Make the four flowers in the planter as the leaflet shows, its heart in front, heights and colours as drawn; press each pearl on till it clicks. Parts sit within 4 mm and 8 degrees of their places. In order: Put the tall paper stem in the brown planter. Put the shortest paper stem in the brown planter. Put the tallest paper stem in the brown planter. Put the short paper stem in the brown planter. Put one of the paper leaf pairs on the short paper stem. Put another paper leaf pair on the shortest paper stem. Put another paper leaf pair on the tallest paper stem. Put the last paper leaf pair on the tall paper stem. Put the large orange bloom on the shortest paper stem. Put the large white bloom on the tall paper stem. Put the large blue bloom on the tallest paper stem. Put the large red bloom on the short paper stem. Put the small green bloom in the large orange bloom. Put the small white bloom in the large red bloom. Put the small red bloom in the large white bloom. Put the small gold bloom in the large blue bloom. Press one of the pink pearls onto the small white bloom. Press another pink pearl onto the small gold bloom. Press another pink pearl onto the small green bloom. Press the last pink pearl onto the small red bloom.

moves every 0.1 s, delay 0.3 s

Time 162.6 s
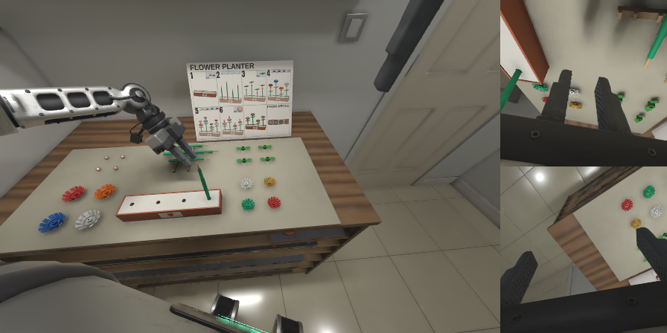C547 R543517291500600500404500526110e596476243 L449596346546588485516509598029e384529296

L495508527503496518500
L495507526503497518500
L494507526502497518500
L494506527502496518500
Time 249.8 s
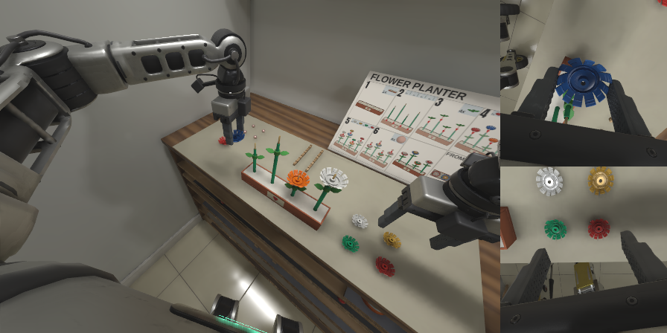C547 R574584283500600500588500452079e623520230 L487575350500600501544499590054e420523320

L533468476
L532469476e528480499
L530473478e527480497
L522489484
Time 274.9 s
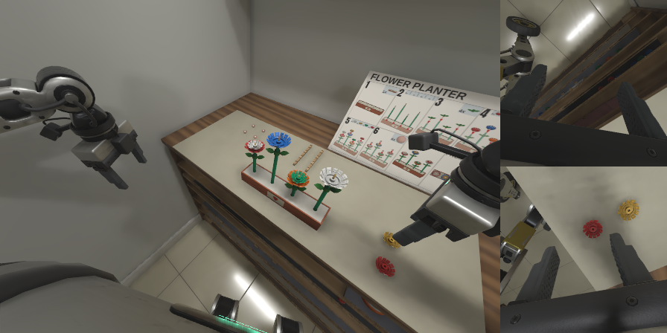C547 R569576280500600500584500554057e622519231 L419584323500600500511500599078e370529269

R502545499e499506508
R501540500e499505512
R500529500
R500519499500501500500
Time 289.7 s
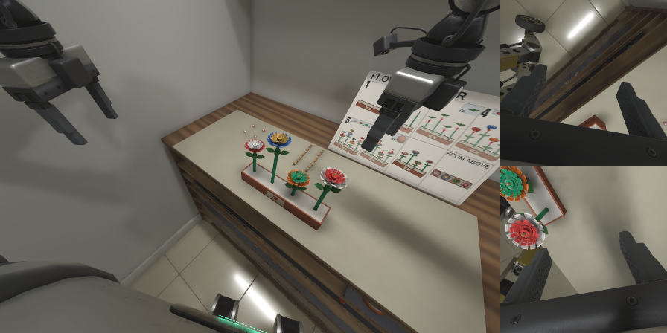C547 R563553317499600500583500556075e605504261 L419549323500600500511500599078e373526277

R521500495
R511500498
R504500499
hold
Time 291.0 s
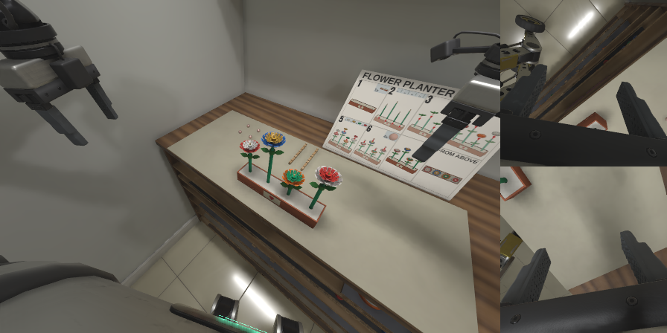C547 R582553311500600500583499556078e614508249 L419549323500600500511500599078e372526275

B500500435
B500500430
B500500425
L501500500 B500500422
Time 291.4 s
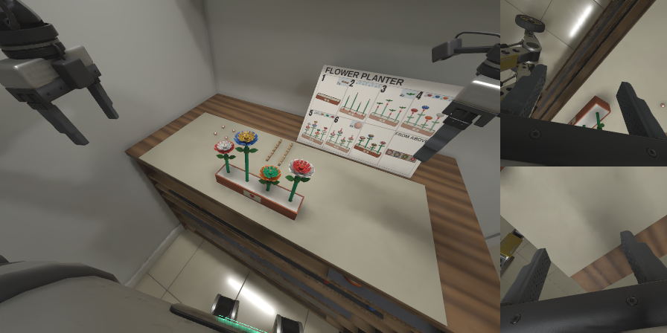C547 R582553311500600500583500556078e614508251 L419549323500600500511500599078e372526274

B500500421
B500500422
B500500424
B500500427
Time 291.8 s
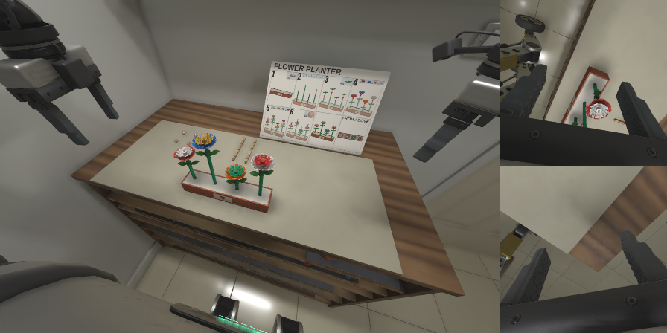C547 R582553311500600500583500556078e615508248 L419549323500600500511500599078e373526277

B500500431
B500500437
B500500445
L499500500 B500500454
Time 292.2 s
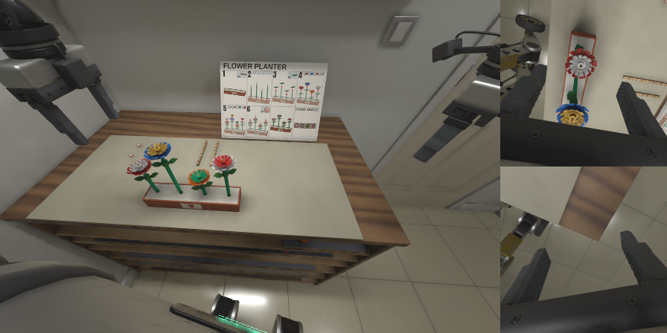C547 R582553311500600500583500556078e615508248 L419549323500600500511500599078e373526277

B500500463
L499500499 B500500473
R499500501 B500500484
L499500499 B500500494
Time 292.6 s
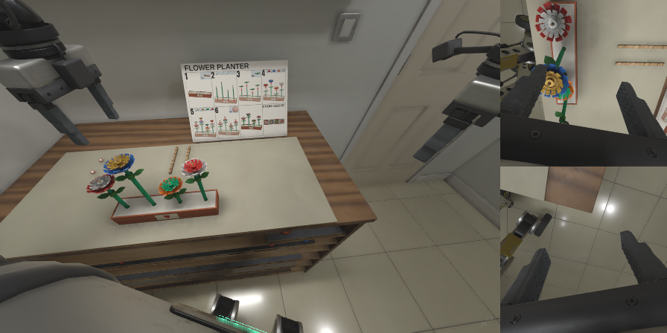C547 R582553311500600500583500556078e614508249 L419549323500600500511500599078e372526276

L499500500
hold
hold
L499501500
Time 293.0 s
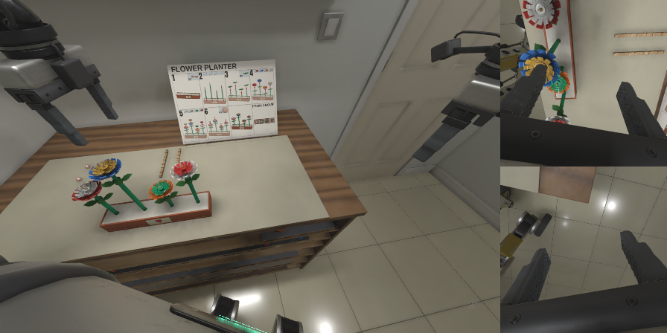C547 R582553311500600500583500556078e615508248 L419549323500600500511500599078e373526277

L492506502
L483513504500500500493
L472522507
L464528509500500500489
L460531510
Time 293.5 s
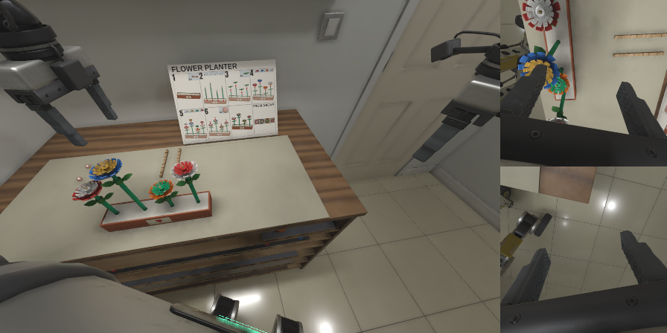C547 R582553311500600500583500556078e615508248 L418550323500600500511500599078e373526276

L460531510500500500494
L460531510
L460531510501499501494
L460530510
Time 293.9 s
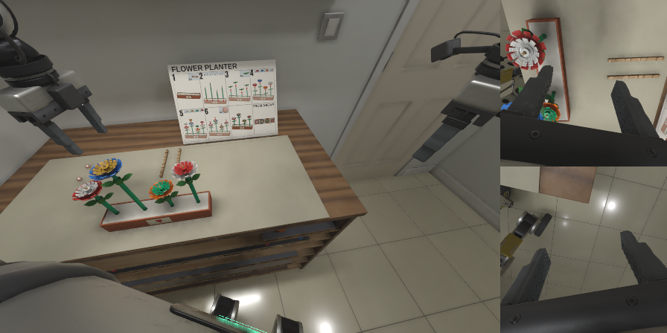C547 R582553311500600500583500556078e615508248 L403562327500600500511500599066e370528267

L460530510500500500494
L460531510
L461531510500500500494
L461531510
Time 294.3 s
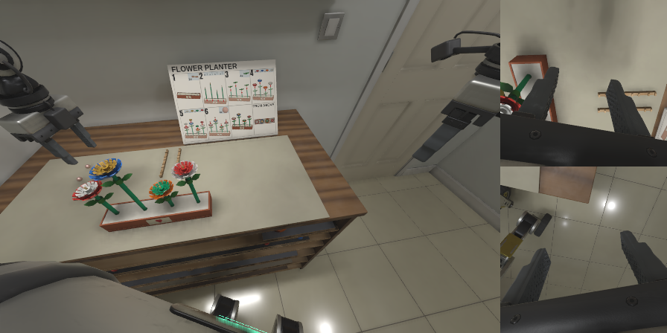C547 R582553311500600500583500556078e615508248 L386575332500600500510500599054e369528262

L461531511501500501494
L461531511
L462531511501499500496
L467530509
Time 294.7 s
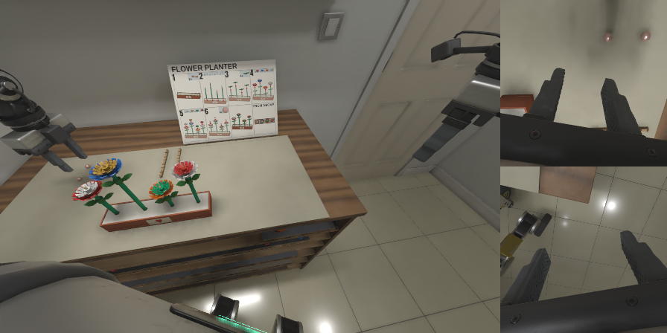C547 R582553311500600500583500556078e615508248 L368589336501600499511501599042e369528264

L475528508
L486521505
L496513502
L500506501
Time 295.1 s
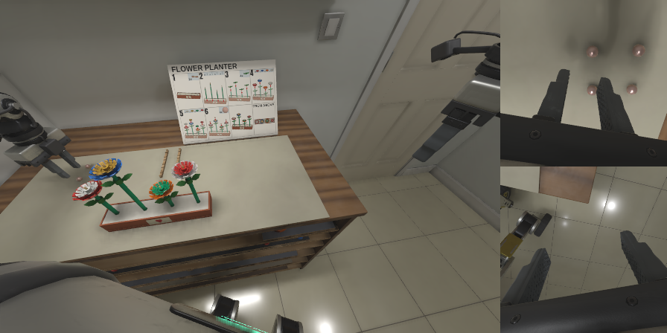C547 R582553311500600500583500556078e615508248 L352603340500600500510500600032e372530273

L501502501
hold
hold
L501505501
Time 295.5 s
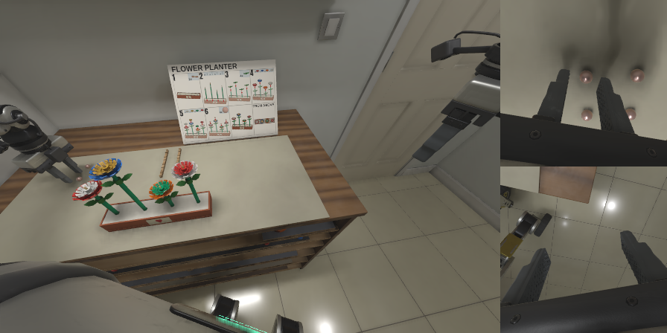C547 R582553311500600500583500556078e615508248 L348609341500600500510500600032e373532277

L501511502
L501511502
L501507500
L500503500
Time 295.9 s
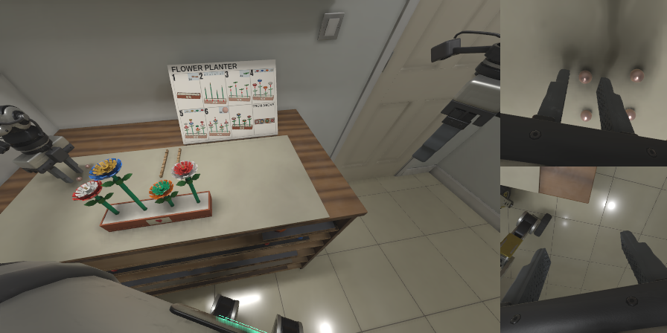C547 R582553311500600500583500556078e615508248 L348610341500600500510500600032e373532277

L500501500
hold
L500500500499500500476
hold
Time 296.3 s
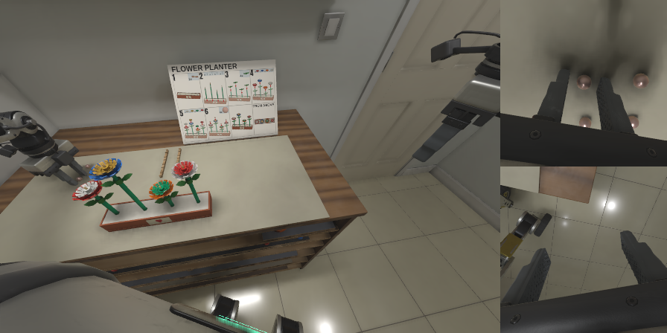C547 R582553311500600500583500556078e615508248 L348613342500600500510500600032e374533279

hold
hold
L500498500
L501490499
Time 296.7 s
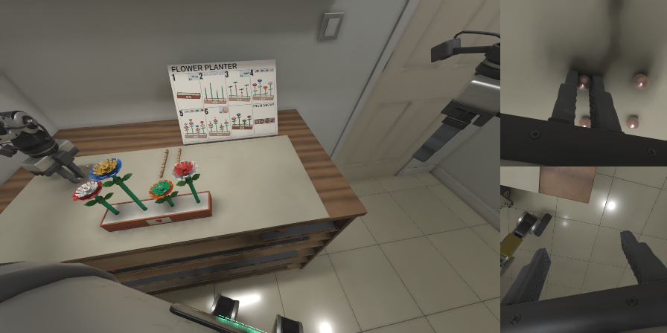C547 R582553311500600500583500556078e615508248 L348613342500600499510501600015e374534279

L503480498
L515473491
L527471483
Re500500500 L534470478e489493462
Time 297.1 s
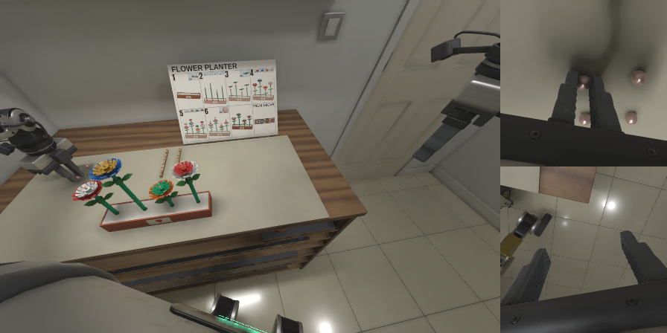C547 R582553311500600500583500556078e615508248 L348612342500600500510500600015e374533278

L536471476500500500500
L538472476
L538472476
L537472476
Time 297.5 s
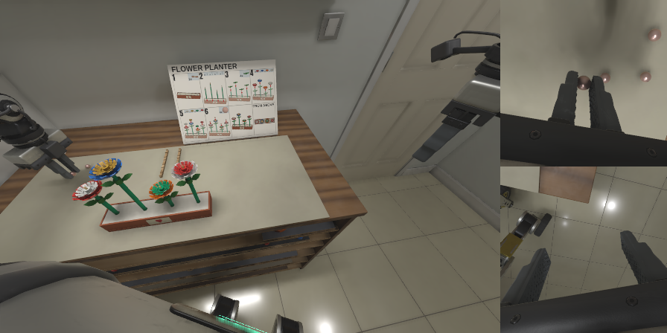C547 R582553311500600500583500556078e615508248 L360598334499600500510500600015e369529266

L537472476
L538472476e499502483
L538472476
L538472477
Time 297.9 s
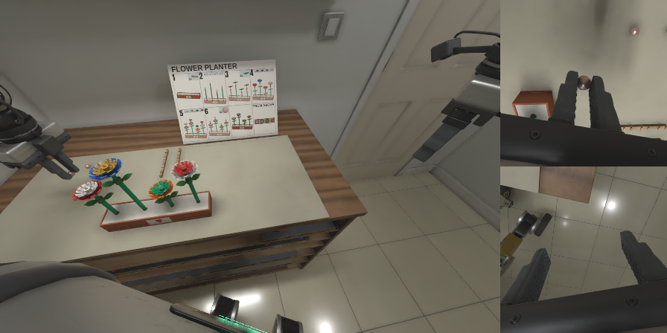C547 R582553311500600500583500556078e615507248 L374587325499600500510500600015e368527253

L537473477
L537474477
L534478478
L523493485
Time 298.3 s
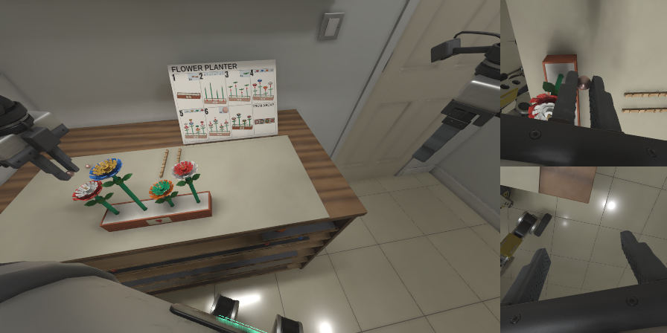C547 R582553311500600500583500556078e615508248 L393573313499600501510500600015e368528246

L513509493e499502499
L505515497e500503498
L501512499
L500507500
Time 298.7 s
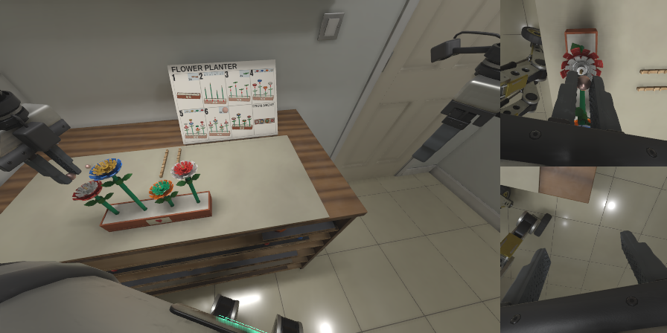C547 R582553311500600500583500556078e615508248 L404566306499600501510500600015e367528246

hold
hold
hold
L501502500
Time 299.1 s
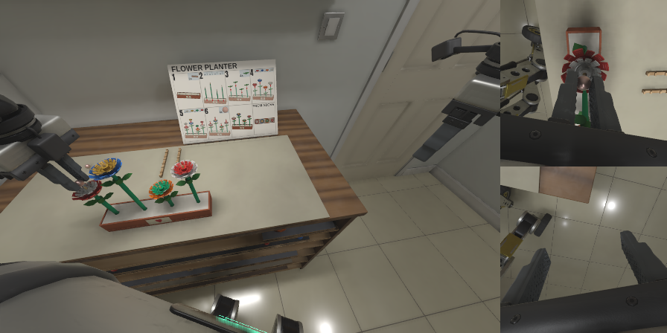C547 R582553311500600500583500556078e615507248 L405571305500600500510500600015e368528245

L501505500
L500507500
L500507500
L500507500
L499508500
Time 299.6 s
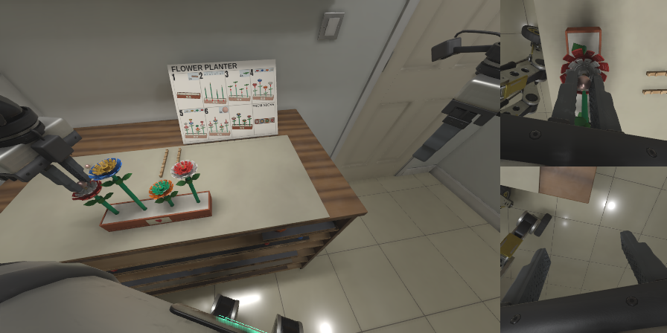C547 R582553311500600500583500556078e615507248 L405573305500600500510500600015e368528245

L500507500
L500508500
L499504500
L499500499
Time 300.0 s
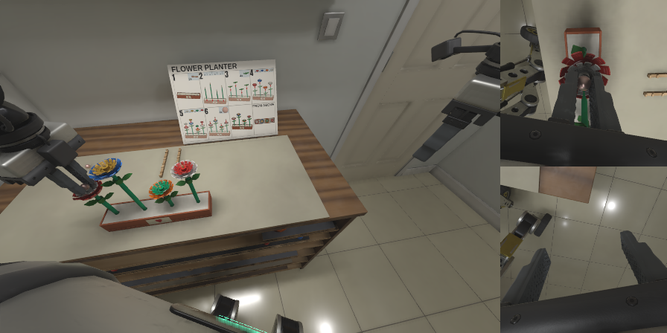C547 R582553312500600500583500556078e614507248 L405575306500600500510500600015e367528244

L499499499
hold
hold
hold
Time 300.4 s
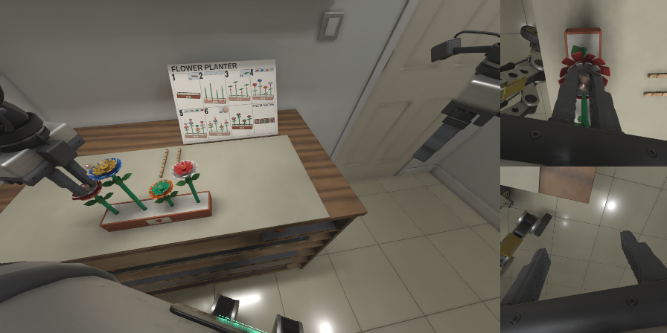C547 R582553311500600500583500556078e615507248 L405575305500600500510500600015e368528244

L500500500500500500510
L500500500500500500507
hold
hold
L500494500
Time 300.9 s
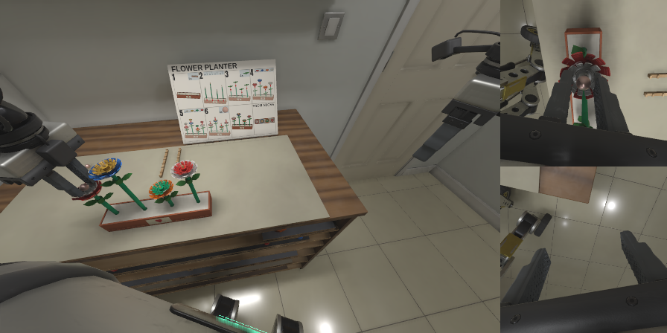C547 R582553311500600500583500556078e615507248 L405575305500600500510500600025e368528244

L500483500
L495479504
L487485512500500501500
L477498520500500502503
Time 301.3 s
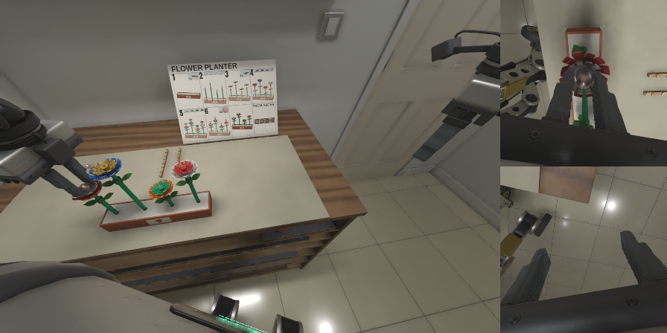C547 R582553311500600500583500556078e615507248 L405573305500600500510500600022e368528244

L469513527500500503500
L464523530500501503500e499501512
L463526531500501503500e500502515
L463526532501500504500e500501517
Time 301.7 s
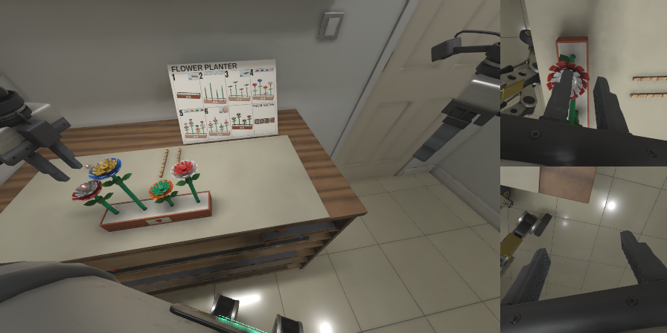C547 R582553311500600500583500556078e615507248 L399568310498600500510500600025e367527247

L462526532501500504500
L462526532501500504504
L462526531501500504500
L463526532501500504500
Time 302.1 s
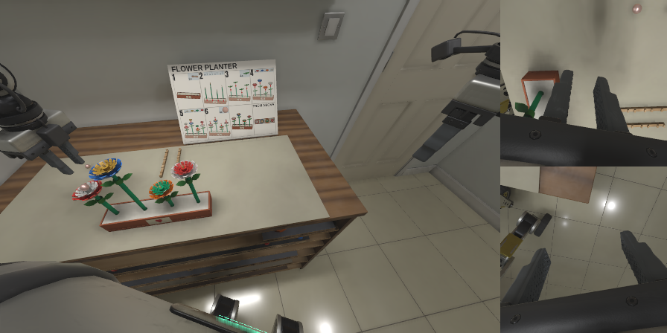C547 R582553311500600500583500556078e615508248 L382580325494600500510501599025e368528254

L462526532501500504500
L462526532501501503500
L463526532501501503500
L464526531501500504503
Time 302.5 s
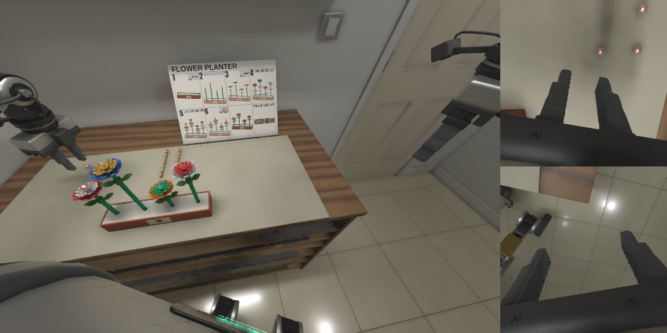C547 R582553311500600500583500556078e615508248 L366591339489599500510501600029e369528265

L466526528501500504500
L475523521
L488517510501500502500
L497510503
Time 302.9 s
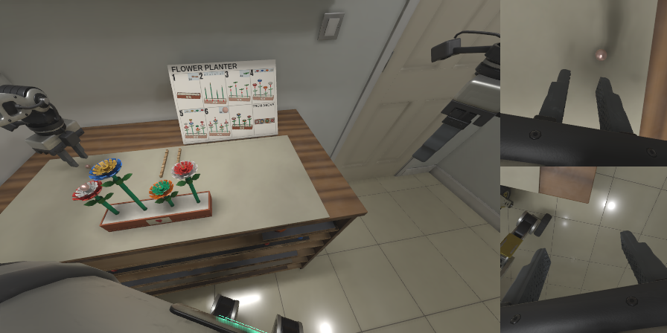C547 R582553311500600500583499556078e615508248 L350602353485599501510501599032e375532282

hold
L500501501
hold
hold
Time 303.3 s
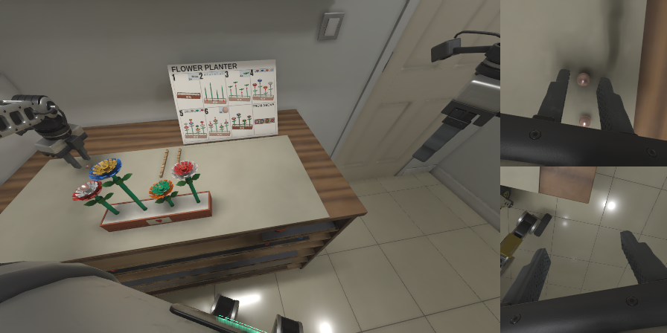C547 R582553311500600500583500556078e615508248 L345608357483598501510500599032e381536291

L500507500
L500512500
L500511501
L500507501
hold
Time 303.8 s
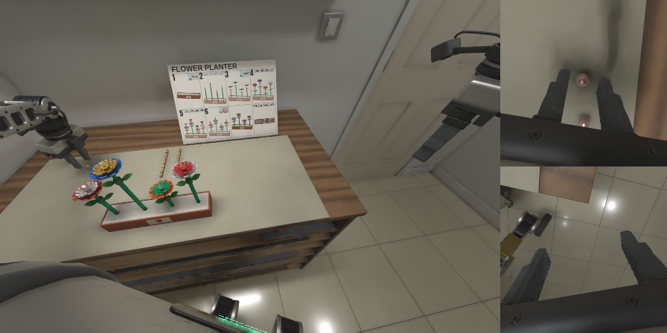C547 R582553311500600500583500556078e615508248 L345610357483598502510500599032e381537291

hold
L500500500500500500476
hold
hold
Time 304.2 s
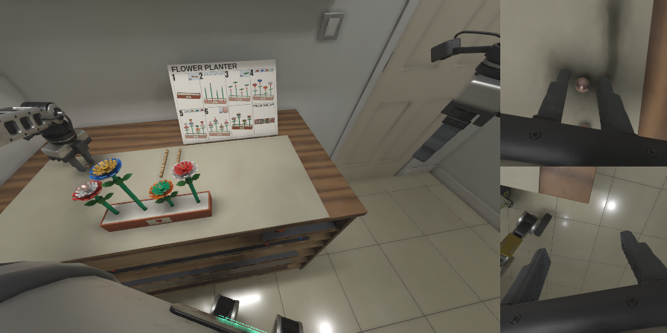C547 R582553311500600500583500556078e615508248 L345613357483598502510500599032e382539292

hold
L501498500
L501489499
L503479497
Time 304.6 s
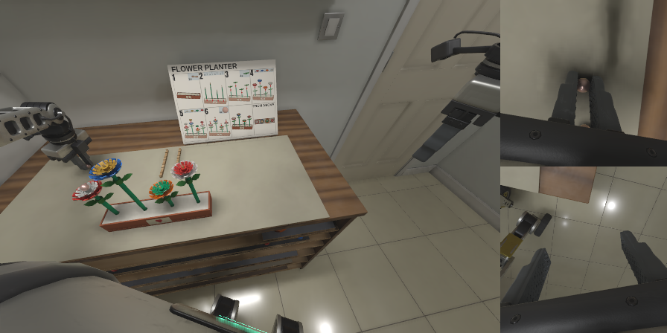C547 R582553311500600500583500556078e615508248 L345613357483598502510500599015e382539292

L514474491
L526473484
L534472478
L537471476
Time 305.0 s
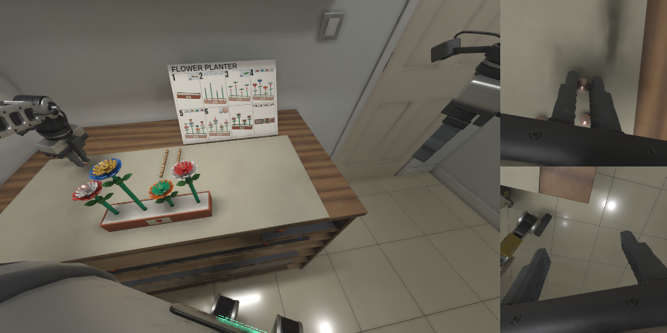C547 R582553311500600500583500556078e615508248 L347607356482598502510500599015e380536290

L538471476
L539472476
L539472476
L539471476
